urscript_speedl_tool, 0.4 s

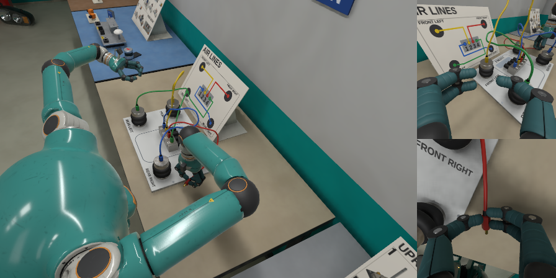R -21 838 626, 1 100 1, 84 0 -55, 6, tips 0 -14 130, 12 8 131, -12 11 131. L -282 703 1116, 89 32 -32, -34 0 -94, 30, tips 0 24 130, 12 -23 131, -12 -23 131. Base. Camera 1668, 4 70 71, 100 -6 0

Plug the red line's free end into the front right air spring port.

speedl(in_tool([0.074, 0.001, -0.133, 0.42, 0.48, 0.03]), a=5) # right
rq_move(255) # right
set_thumb([0.000, 0.006, -0.004]) # right
set_index([0.000, -0.005, -0.004]) # right
set_middle([0.000, -0.005, -0.002]) # right
speedl(in_tool([0.000, 0.000, 0.000, 0.00, 0.00, 0.00]), a=5) # left
rq_move(194) # left
set_thumb([0.000, 0.000, 0.000]) # left
set_index([0.000, 0.000, 0.000]) # left
set_middle([0.000, 0.000, 0.000]) # left
set_base([0.000, 0.000, 0.000])
